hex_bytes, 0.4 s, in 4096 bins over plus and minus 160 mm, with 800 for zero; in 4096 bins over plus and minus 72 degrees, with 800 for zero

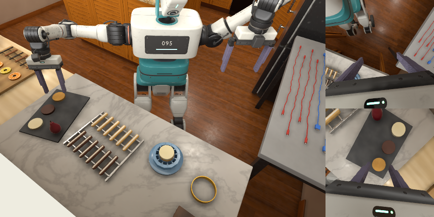R -485 682 651, 2 97 -24, -100 0 -10, 70. L 336 482 617, 0 100 0, 100 0 5, 128. Base. Camera 1618, 4 77 63, 100 -5 0

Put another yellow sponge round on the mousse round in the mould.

7FF7D992C80080080073D800800800800800800000800800800
